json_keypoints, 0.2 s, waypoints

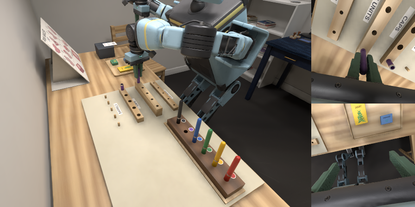R 339 -208 244, 0 0 -100, 0 -100 0, 110. L 471 32 99, 0 -1 -100, 96 26 0, 13. Base. Camera 759 741 534, -38 -68 -63, -88 47 2
{"right": {"points": [339.4, -207.7, 364.2, 339.5, -142.7, 244.2, 339.4, -272.7, 244.2]}, "left": {"points": [470.7, 32.9, 218.7, 487.1, 36.2, 98.7, 454.9, 27.4, 98.7]}, "base": [0.0, 0.0, 0.000]}

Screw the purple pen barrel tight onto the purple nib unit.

{"right": {"points": [339.9, -207.5, 364.2, 339.9, -142.5, 244.2, 339.9, -272.5, 244.2]}, "left": {"points": [471.4, 32.9, 214.7, 481.0, 29.1, 94.7, 461.3, 34.4, 94.7]}, "base": [-0.1, 0.1, 0.000]}
